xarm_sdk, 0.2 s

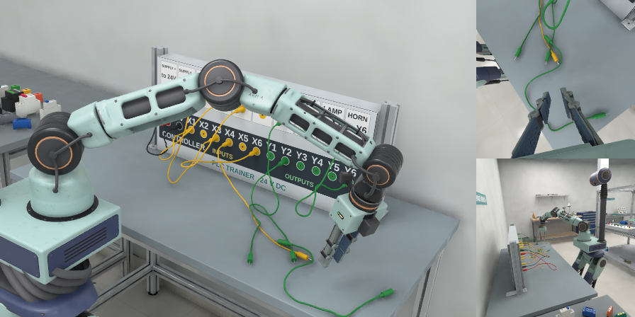R 332 -517 90, 15 31 -94, 90 -44 0, 27. Base. Camera -715 -863 796, 79 46 -41, 52 -85 6
arm.set_servo_cartesian([331.9, -517.0, 89.5, 179.8, -20.1, 64.0])
arm.set_gripper_position(168)
base.move(0.0, 0.0, 0.0)

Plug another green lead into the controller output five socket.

arm.set_servo_cartesian([375.1, -485.7, 89.5, 179.7, -24.7, 72.5])
base.move(0.2, 0.0, 0.0)
